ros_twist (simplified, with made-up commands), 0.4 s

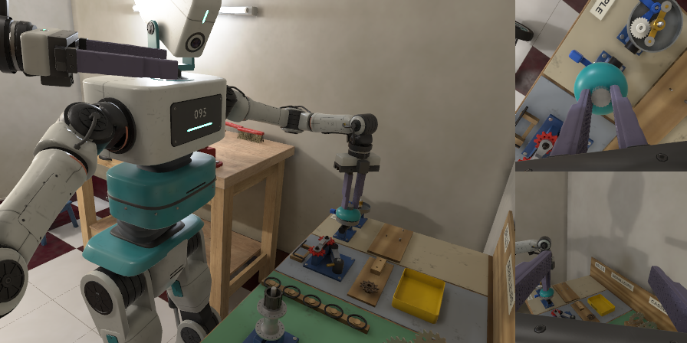R 253 -248 540, 70 71 -7, 71 -70 -6, 128. L 469 363 111, 0 0 -100, 78 63 0, 25. Base. Camera 613 -674 580, -39 85 -35, 90 44 6

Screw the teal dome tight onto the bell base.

right_twist: {linear: {x: 0.000, y: 0.000, z: 0.000}, angular: {x: 0.00, y: 0.00, z: 0.00}}
right_gripper: {position: 0.128}
left_twist: {linear: {x: 0.000, y: -0.001, z: -0.001}, angular: {x: 0.00, y: 0.01, z: -1.76}}
left_gripper: {position: 0.000}
cmd_vel: {linear: {x: 0.000, y: 0.000}, angular: {z: 0.000}}
